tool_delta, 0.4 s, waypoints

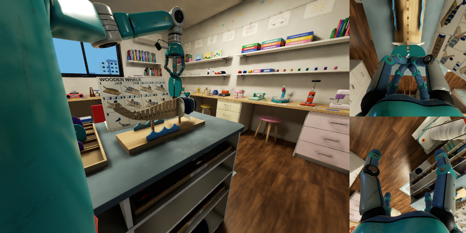R 353 -91 -64, 0 100 0, -62 0 78, 126, tips 0 -73 123, 72 0 123, 0 72 123, -72 0 123. L 1 -23 579, 1 100 0, -100 1 7, 7, tips 0 11 120, 10 0 120, 0 -10 120, -9 0 120. Base. Head 52 17. Camera 1088, 0 30 95, 100 0 0

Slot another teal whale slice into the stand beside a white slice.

R500500500 L500498547500498502493t500492495i480498487m502519487r515498490 B500500500
